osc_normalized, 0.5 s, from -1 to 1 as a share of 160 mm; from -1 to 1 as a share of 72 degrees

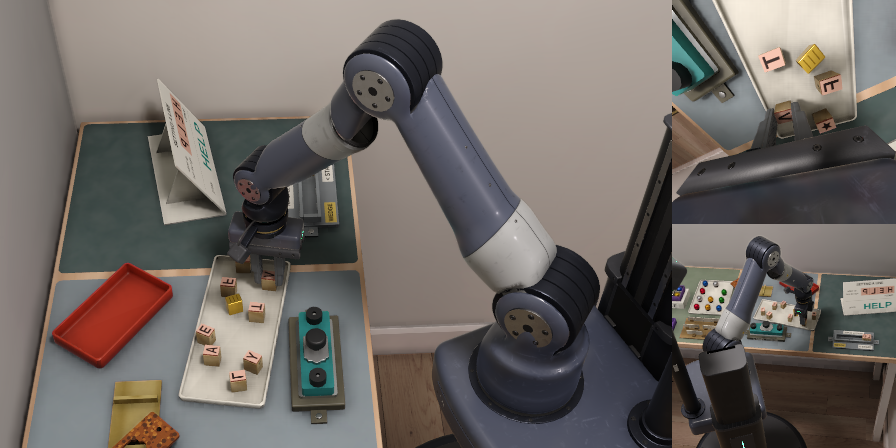R 310 -368 35, 0 1 -100, 84 -55 -1, 23. Base. Camera 670 630 1252, -30 -63 -72, -91 42 2

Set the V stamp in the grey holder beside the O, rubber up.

[-0.071, -0.087, 0.319, 0.001, 0.001, 0.007, 0.76, 0.000, 0.000, 0.000]
